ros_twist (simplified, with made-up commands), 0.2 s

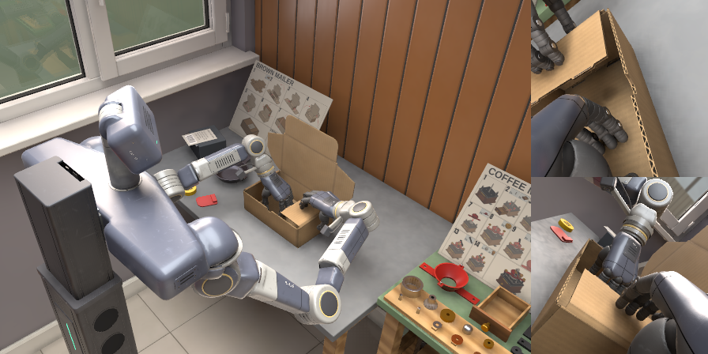R 586 -77 84, 12 44 -89, 8 89 45, 67, tips 15 6 124, 21 87 125, 4 88 125, -12 88 122, -27 90 109. L 572 73 21, -1 12 -99, -16 98 12, 35, tips 15 -22 125, 21 -72 126, 4 -72 126, -13 -72 122, -28 -75 109. Base. Camera -392 -818 1175, 57 55 -61, 70 -72 1

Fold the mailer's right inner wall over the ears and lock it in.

right_twist: {linear: {x: -0.003, y: 0.029, z: -0.047}, angular: {x: -0.66, y: 0.08, z: 0.04}}
right_gripper: {position: 0.053}
right_thumb: {thumb_x: 0.005, thumb_y: 0.051, thumb_z: 0.001}
right_index: {index_x: 0.000, index_y: -0.042, index_z: 0.005}
right_middle: {middle_x: 0.000, middle_y: -0.002, middle_z: 0.004}
right_ring: {ring_x: 0.000, ring_y: -0.010, ring_z: 0.000}
right_little: {little_x: 0.000, little_y: -0.012, little_z: 0.001}
left_twist: {linear: {x: 0.000, y: 0.000, z: 0.000}, angular: {x: 0.00, y: 0.00, z: 0.00}}
left_gripper: {position: 0.040}
left_thumb: {thumb_x: 0.000, thumb_y: 0.000, thumb_z: 0.000}
left_index: {index_x: 0.000, index_y: 0.000, index_z: 0.000}
left_middle: {middle_x: 0.000, middle_y: 0.006, middle_z: 0.000}
left_ring: {ring_x: 0.000, ring_y: 0.000, ring_z: 0.000}
left_little: {little_x: 0.000, little_y: 0.000, little_z: 0.000}
cmd_vel: {linear: {x: 0.000, y: 0.000}, angular: {z: 0.00}}
